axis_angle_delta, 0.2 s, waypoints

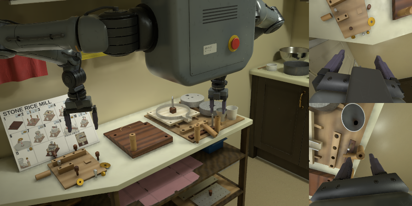R 334 -457 138, 0 0 -100, -85 -52 -1, 52. L 385 265 271, 0 0 -100, -48 -88 0, 94. Base. Camera -647 611 776, 77 -52 -37, -58 -81 -6

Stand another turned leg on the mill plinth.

right position: 0.0 0.0 -0.6; rotation: -0.48 0.52 -0.70 0.4
base: 0.0 0.0 0.0
